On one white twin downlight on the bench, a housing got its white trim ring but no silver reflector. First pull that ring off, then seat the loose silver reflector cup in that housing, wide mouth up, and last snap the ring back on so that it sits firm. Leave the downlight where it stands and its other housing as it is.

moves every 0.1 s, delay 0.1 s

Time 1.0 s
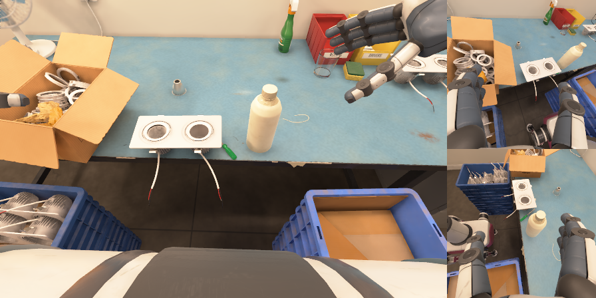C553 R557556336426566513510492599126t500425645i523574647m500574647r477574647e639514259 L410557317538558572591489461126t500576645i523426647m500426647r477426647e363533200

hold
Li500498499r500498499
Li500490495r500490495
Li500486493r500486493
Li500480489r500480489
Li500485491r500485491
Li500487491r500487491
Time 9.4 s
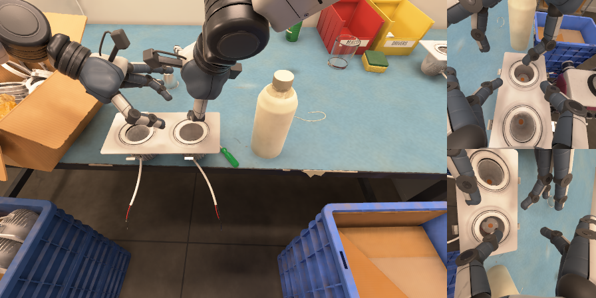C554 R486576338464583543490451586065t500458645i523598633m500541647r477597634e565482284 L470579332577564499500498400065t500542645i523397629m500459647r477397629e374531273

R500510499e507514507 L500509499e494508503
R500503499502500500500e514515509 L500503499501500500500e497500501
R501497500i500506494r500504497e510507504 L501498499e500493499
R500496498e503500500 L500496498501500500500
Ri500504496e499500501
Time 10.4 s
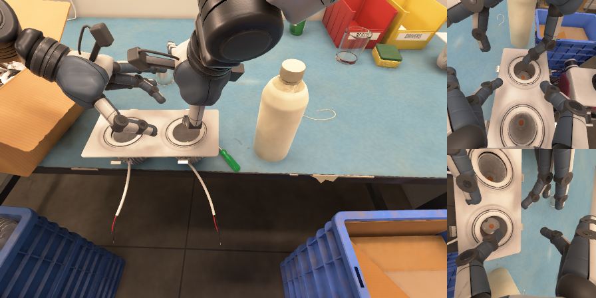C553 R486570330464581545490448585063t500459645i523598633m500539647r477599633e568478279 L470574324577564501501500400065t500542645i523397629m500459647r477397629e372523266

R499507500t500512500m500488500e504509508 L497519498
R499506500t500505500i500504496m500493499e503508507 L498516497
R499506499t500520494i500502498m500470489r500502498e503508507 L499512498
R498506500t500505500i500505496m500497500r500504496e504511509 L501509500
R499507500t500518495i500503497m500477492r500503498e504510508 L502511500
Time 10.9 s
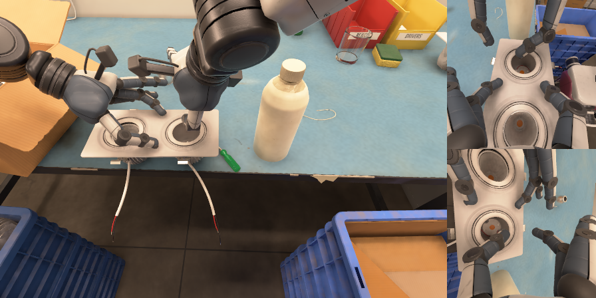C553 R485573330464582545490448585021t500476643i523597634m500515643r477598634e570483283 L469580323577564501501500400065t500543645i523397629m500460647r477397629e371525266

R499508501t500496502i500503498m500512504r500502498e504509507 L502513500m500499500
R499507501i500504496m500510503r500504496e503511508 L502514500
R499506501i500504496r500504497e505511508
R499506501e505510507
R499505501e505509506 Lm500498501
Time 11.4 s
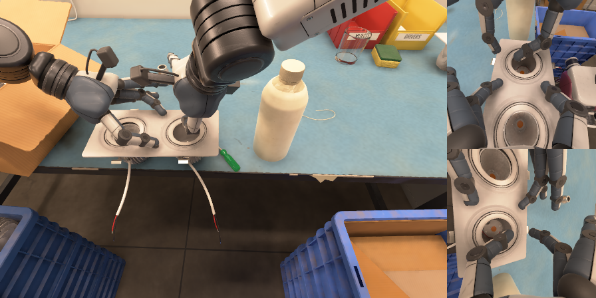C553 R485576330464582545490449585027t500477644i523601631m500522646r477601631e571488287 L470581323577563500500500400066t500543645i523397629m500460646r477397629e372526267

R499503502
Lt500499501
hold
hold
Lm500497502
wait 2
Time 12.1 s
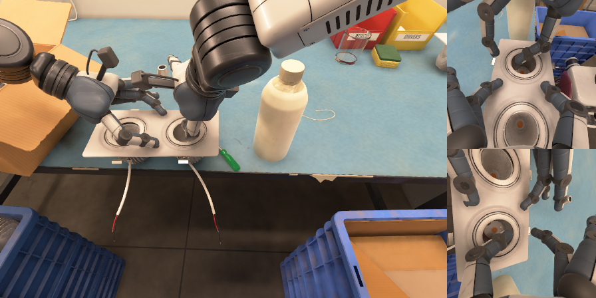C553 R484578330464582545490449585031t500475645i523602629m500524646r477603629e572490289 L470581323578563500501500400066t500543645i523397629m500460646r477397629e372526267

R500500503 Lt500498501
hold
Lm500496501
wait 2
R500504502e502505503
R499508502e504510506
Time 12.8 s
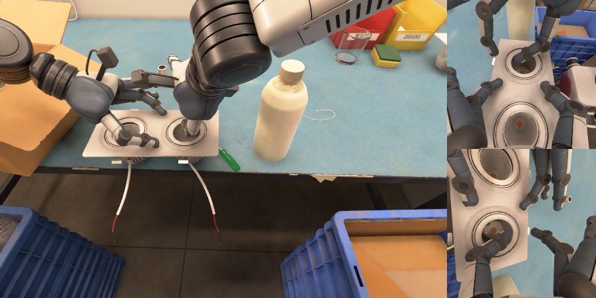C553 R484578330464582545490448585031t500475645i523602629m500524646r477603629e572491289 L470581323578563500501500400065t500543645i523397629m500459646r477397629e372526267

R499512503e503513508
R499512504e504513508
R500511505500499500500 Lm500496501
R500509507 Lt500499501
R499504508
